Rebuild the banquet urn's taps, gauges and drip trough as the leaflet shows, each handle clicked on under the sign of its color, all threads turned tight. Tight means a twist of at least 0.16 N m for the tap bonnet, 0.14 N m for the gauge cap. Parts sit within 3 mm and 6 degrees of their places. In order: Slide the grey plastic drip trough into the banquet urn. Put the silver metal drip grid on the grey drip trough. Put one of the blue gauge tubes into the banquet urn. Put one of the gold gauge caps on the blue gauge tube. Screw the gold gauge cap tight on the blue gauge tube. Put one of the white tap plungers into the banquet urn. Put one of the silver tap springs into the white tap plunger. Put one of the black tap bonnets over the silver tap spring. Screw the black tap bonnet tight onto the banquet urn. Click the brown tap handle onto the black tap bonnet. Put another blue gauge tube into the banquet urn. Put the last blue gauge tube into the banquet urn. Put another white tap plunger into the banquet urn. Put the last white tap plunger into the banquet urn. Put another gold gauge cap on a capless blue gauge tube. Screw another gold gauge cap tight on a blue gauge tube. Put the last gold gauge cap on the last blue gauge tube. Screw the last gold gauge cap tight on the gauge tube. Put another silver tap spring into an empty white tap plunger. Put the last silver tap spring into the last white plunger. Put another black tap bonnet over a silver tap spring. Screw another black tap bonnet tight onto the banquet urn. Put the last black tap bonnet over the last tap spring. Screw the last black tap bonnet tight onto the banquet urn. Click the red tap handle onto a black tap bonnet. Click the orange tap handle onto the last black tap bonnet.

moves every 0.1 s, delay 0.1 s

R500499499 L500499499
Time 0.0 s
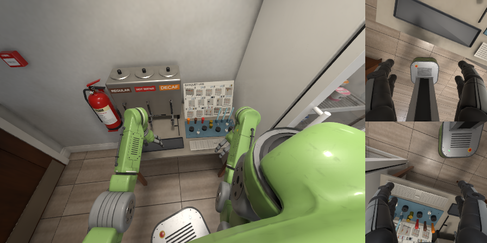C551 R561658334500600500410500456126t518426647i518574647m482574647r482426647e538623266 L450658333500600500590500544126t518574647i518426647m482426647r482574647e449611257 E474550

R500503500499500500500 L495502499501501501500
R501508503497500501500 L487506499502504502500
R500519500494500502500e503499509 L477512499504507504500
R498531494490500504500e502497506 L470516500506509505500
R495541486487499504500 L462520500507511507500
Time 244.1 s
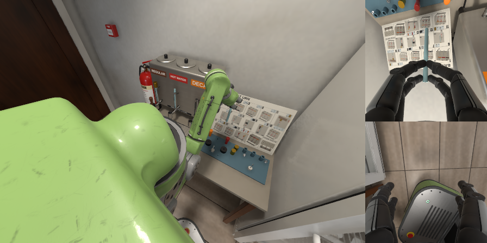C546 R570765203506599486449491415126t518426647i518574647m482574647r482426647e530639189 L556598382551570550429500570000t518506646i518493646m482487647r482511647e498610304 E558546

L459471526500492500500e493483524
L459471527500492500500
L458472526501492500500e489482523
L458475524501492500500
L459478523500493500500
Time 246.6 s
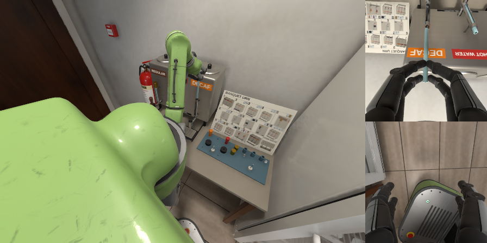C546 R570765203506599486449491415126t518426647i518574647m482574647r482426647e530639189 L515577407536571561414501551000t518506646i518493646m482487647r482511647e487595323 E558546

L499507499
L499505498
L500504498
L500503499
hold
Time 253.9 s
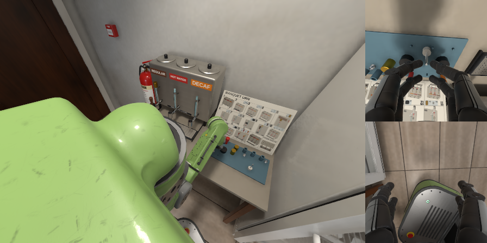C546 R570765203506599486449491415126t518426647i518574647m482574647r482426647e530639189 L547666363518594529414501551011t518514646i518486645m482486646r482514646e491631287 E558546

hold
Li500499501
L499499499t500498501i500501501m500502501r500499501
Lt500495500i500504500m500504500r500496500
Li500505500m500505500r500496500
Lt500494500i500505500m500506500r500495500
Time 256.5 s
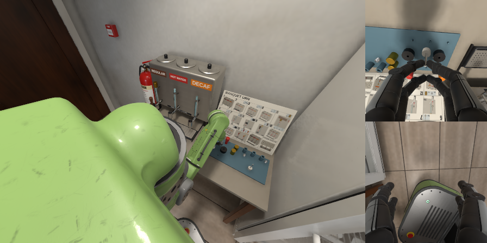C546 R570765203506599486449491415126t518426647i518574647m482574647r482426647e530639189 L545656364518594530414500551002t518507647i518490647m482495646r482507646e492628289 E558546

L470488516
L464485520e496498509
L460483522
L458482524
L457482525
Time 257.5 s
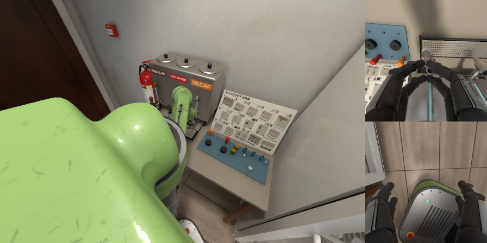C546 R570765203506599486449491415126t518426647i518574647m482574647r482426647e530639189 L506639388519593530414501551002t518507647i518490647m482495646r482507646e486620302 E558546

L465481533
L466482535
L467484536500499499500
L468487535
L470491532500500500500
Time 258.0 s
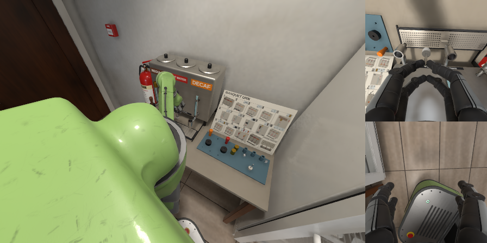C546 R570765203506599486449491415126t518426647i518574647m482574647r482426647e530639189 L487631406520593529414503550002t518507647i518490647m482495646r482507646e480610318 E558546

L475495527
L480498521
L486500514
L491500509
L496500504
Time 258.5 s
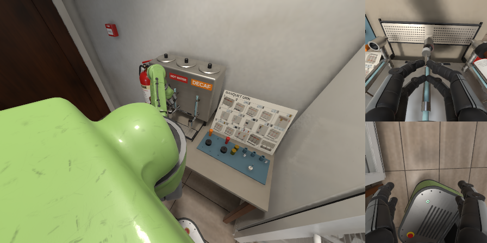C546 R570764203506599486449491415126t518426647i518574647m482574647r482426647e530639188 L476630418520594528414503551002t518507647i518490647m482495646r482507646e474603330 E558546

L499500501500500500500
hold
hold
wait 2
L501498498
Le501504500
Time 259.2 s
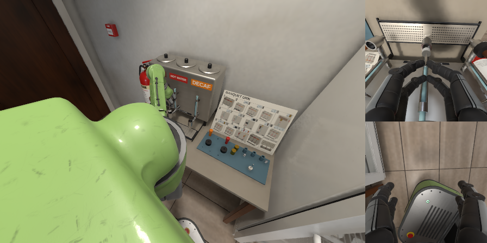C546 R570764203506599486449491415126t518426647i518574647m482574647r482426647e530639188 L476630419520594528414503551002t518507647i518490647m482495646r482507646e473603331 E558546

hold
L500499498
hold
hold
L500503499
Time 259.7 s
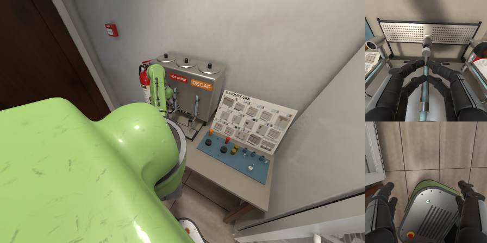C546 R570764203506599486449491415126t518426647i518574647m482574647r482426647e530639188 L476630419520594528414503551002t518507647i518490647m482495646r482507646e474604331 E558546

L500507499
L500509498
L499507498
L499507499
L500508499
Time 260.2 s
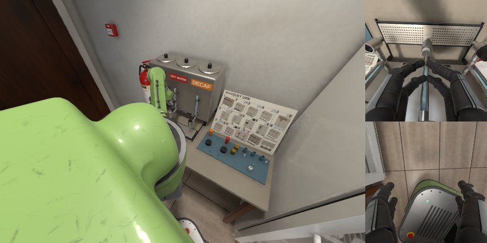C546 R570764203506599486449491415126t518426647i518574647m482574647r482426647e530639188 L476634419520594528414503551002t518507647i518490647m482495646r482507646e474606331 E558546

L500511499
L500514499
L500513498
L500509498
L500504499
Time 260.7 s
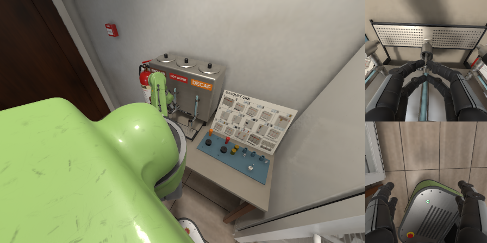C546 R570764203506599486449491415126t518426647i518574647m482574647r482426647e530639188 L476640418520594528414503551002t518507647i518490647m482495646r482507646e474609330 E558546

hold
hold
Lt500496498i500507497m500504498r500496498
Lt500499499i500502499m500501499r500499499
Lt500501500i500499500m500499500r500501500
Lt500501500m500499500r500502500
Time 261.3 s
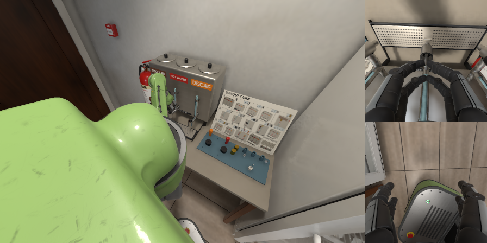C546 R570764203506599486449491415126t518426647i518574647m482574647r482426647e530639188 L476641419520594528414503551003t518508647i518489647m482494646r482508646e474610329 E558546

Lt500502500i500498500m500498500r500502500
Lt500502500i500497500m500498500r500503500
Lt500506500i500495500m500494500r500506500
Lt500506499m500492500r500506500
Li500498499
hold
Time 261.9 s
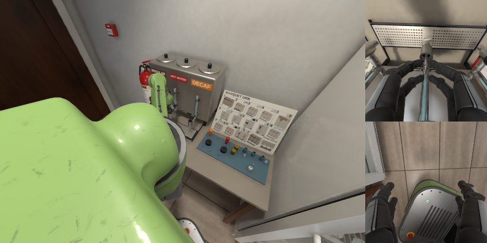C546 R570764203506599486449491415126t518426647i518574647m482574647r482426647e530639188 L476641419520594528414503551015t518515647i518484647m482487646r482514646e474610329 E558546

L499498498
L499490498
L501482497t500503500i500497500m500496500r500504500
L511478491501500501500
L521480483500500502500
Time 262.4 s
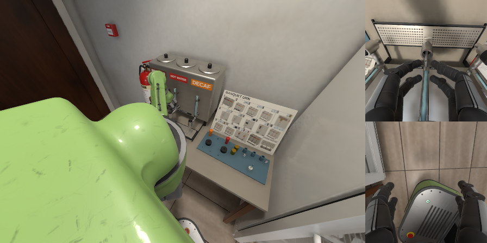C546 R570764203506599486449491415126t518426647i518574647m482574647r482426647e530639188 L476636418520594529414503551019t518517646i518483646m482483646r482517646e474608330 E558546

L532486475500500502500
L540493470501501501500
L543500467
L544503467501500499500
L544507467501500499500
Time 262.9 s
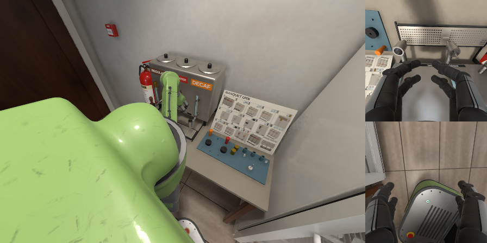C546 R570765203506599486449491415126t518426647i518574647m482574647r482426647e530639189 L495632405518593531414499551022t518519646i518481647m482481646r482519646e482611320 E558546

L543509467501500498500
L543510467501501497500
L543510467501501497500
L544510467501500498500
L543510467501500498500
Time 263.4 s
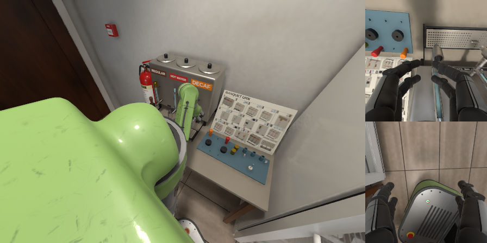C546 R570765203506599486449491415126t518426647i518574647m482574647r482426647e530639189 L517637389520592534414500551022t518519646i518481647m482481646r482519646e488618304 E558546

L543510468502500498500
L542511468
L542511468501501498500
L542511468501501498500
L542511468501500498500
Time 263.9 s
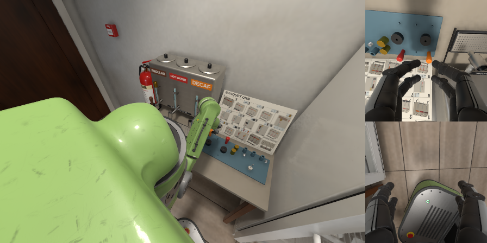C546 R570765203506599486449491415126t518426647i518574647m482574647r482426647e530639189 L540642373523590537414501551022t518519646i518481647m482481646r482519646e491623292 E558546

L543510468502500499500
L542510468502501499500
L542510468
L542511468501500498500
L543511468
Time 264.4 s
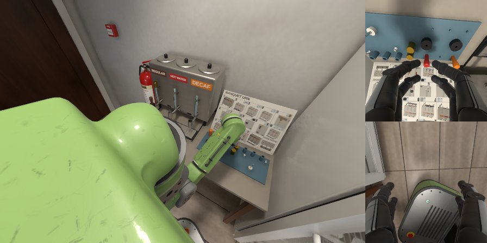C546 R570765203506599486449491415126t518426647i518574647m482574647r482426647e530639189 L563648357524589540414500551022t518519646i518481647m482481646r482519646e494625287 E558546

L542510469502500499500
L541510469502501499500
L540510469
L537509471501500498500
L531507476
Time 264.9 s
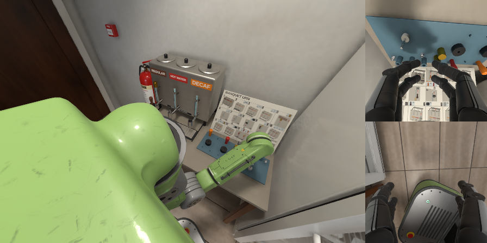C546 R570765203506599486449491415126t518426647i518574647m482574647r482426647e530639189 L587654340525587543414500550022t518519646i518481647m482481646r482519646e504626285 E558546

L525506481501501499500
L518504486
L511502491
L505500495
hold
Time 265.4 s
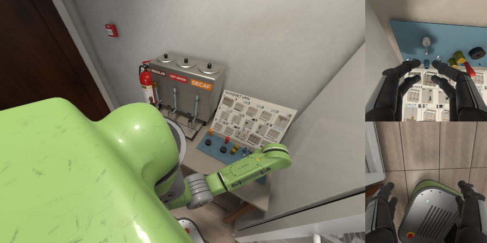C546 R570765203506599486449491415126t518426647i518574647m482574647r482426647e530639189 L596656333526586543414500551022t518519646i518481647m482481646r482519646e509625284 E558546

hold
hold
hold
L499500500
L498500501
hold
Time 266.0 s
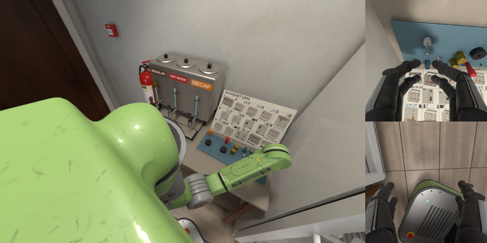C546 R570765203506599486449491415126t518426647i518574647m482574647r482426647e530639189 L596657333526586543414500551022t518519646i518481647m482481646r482519646e509625284 E558546

Le504509502
hold
hold
L499506500500499500500t500498500i500503500m500502500r500498500
L499512500i500503499
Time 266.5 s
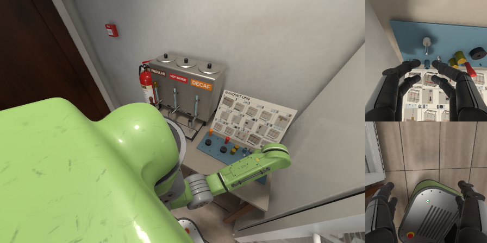C546 R570765203506599486449491415126t518426647i518574647m482574647r482426647e530639189 L596657334526586543414500551022t518519646i518481647m482481646r482519646e509626284 E558546

L499517500t500496499i500507498m500506498r500494498
L500517500t500501500i500501500m500499500r500501500
L499514500t500497499i500504499m500504499r500496499
L499509500t500500501i500498501m500500501r500501501
Lt500499500i500502500m500502500r500498500
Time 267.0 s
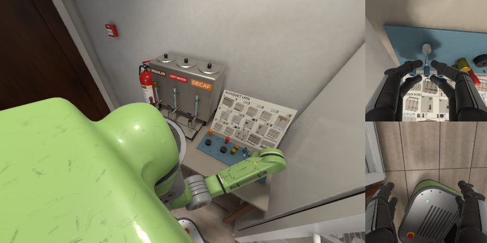C546 R570765203506599486449491415126t518426647i518574647m482574647r482426647e530639189 L596665334525587543414500550013t518516646i518486646m482485646r482516645e508628284 E558546

Lt500497499i500505499m500504499r500496499
L499499499t500500501i500498501m500499501r500500501
Lt500497501i500502501m500503501r500497501
Lt500497501i500502501
Lt500495500i500504500m500504500r500496500
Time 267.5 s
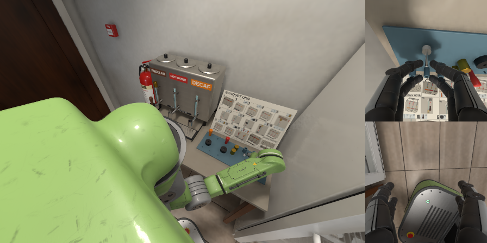C546 R570765203506599486449491415126t518426647i518574647m482574647r482426647e530639189 L596665334525586543414500550010t518513647i518487647m482486647r482514646e508629284 E558546

Lt500495500i500505500m500505500r500495500
Lt500495500i500505500m500505500r500495500
Lt501500500i500500499m500505500r500495500
Li500500499m500505500r500495500
Lt500495498i500506498m500503498r500497498
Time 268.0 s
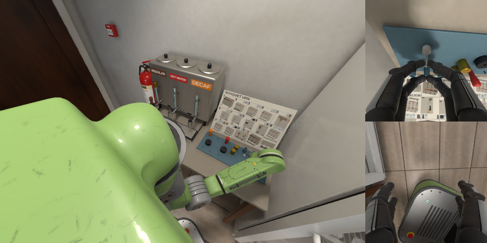C546 R570765203506599486449491415126t518426647i518574647m482574647r482426647e530639189 L596665334525586543414500550004t518510647i518490647m482493647r482508647e508629284 E558546

Lt500492497i500509497m500506497r500494497
hold
L499496500t500494498i500509497
L499490500r500495498
L499484500
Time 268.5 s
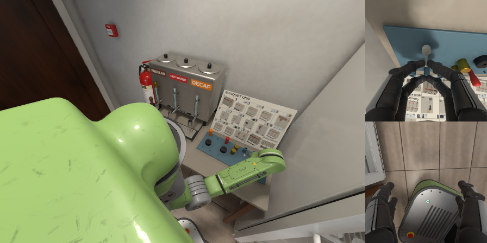C546 R570765203506599486449491415126t518426647i518574647m482574647r482426647e530639189 L595665334525586543414500550002t519508647i518491647m482494646r482506646e508629284 E558546

L500480499
L499481499
L499484500
L499490500
hold
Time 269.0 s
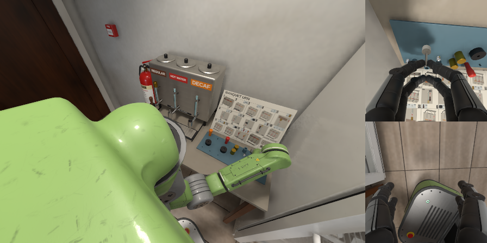C546 R570765203506599486449491415126t518426647i518574647m482574647r482426647e530639189 L595656334526586543414500550002t519508647i518491647m482494646r482506646e510626284 E558546

hold
hold
L492496505
L485493511
L477491517
